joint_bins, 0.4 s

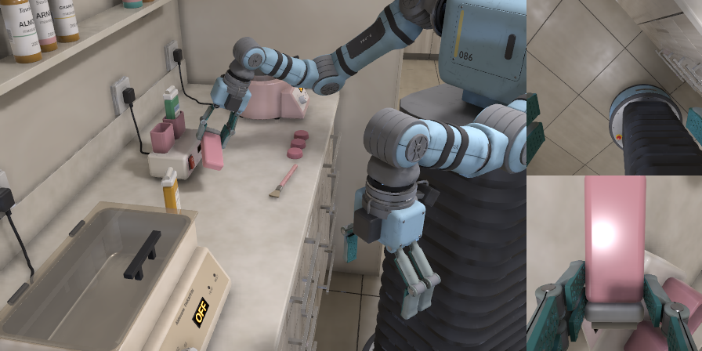R joints 27 39 92 26 -96 -76, 473 -466 127, 37 -24 -90, 88 -23 42, 50. L joints 67 0 46 0 -113 0, 552 212 176, 0 0 -100, 0 -100 0, 120. Torso joints 421. Camera 985 604 681, -46 -74 -50, -84 54 -3

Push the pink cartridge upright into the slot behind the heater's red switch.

124 123 146 92 135 87 85 128 128 128 128 128 128 255 128
